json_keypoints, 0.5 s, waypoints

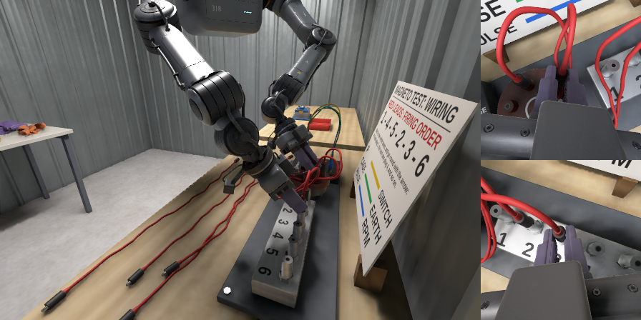R 634 -182 113, 29 57 -77, 90 -44 1, 13. L 540 -23 126, 70 17 -69, 5 -98 -18, 13. Base. Camera 923 -513 396, -78 49 -39, 54 84 -2
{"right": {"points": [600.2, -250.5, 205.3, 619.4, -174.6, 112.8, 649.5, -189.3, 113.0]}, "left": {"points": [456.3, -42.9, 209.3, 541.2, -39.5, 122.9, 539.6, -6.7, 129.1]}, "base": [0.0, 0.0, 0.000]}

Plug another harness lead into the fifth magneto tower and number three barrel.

{"right": {"points": [600.3, -250.5, 205.2, 625.6, -177.5, 112.8, 643.5, -186.3, 113.0]}, "left": {"points": [438.0, -27.0, 196.8, 535.4, -23.6, 126.1, 534.0, -3.5, 128.0]}}
